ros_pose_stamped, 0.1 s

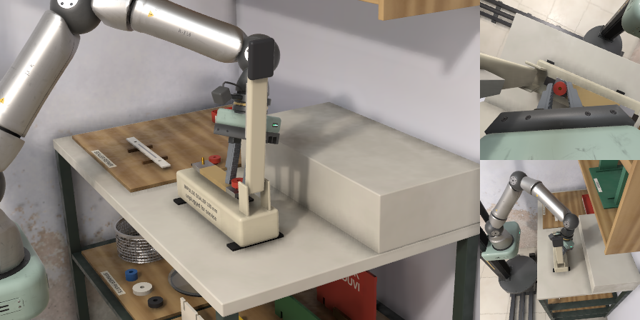R 466 -241 101, -30 -16 -94, -48 88 0, 26. Base. Camera -122 -1436 645, 41 84 -36, 89 -46 -4
pose: {position: {x: 0.4655, y: -0.2415, z: 0.1011}, orientation: {x: 0.245, y: -0.954, z: 0.043, w: 0.169}}
gripper: {position: 0.0256}
base: {forward: 0.0000, left: 0.0000, turn_left: 0.000}

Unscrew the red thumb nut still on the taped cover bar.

pose: {position: {x: 0.4652, y: -0.2410, z: 0.1011}, orientation: {x: 0.422, y: -0.890, z: 0.074, w: 0.157}}
gripper: {position: 0.0191}
base: {forward: 0.0001, left: -0.0001, turn_left: 0.000}
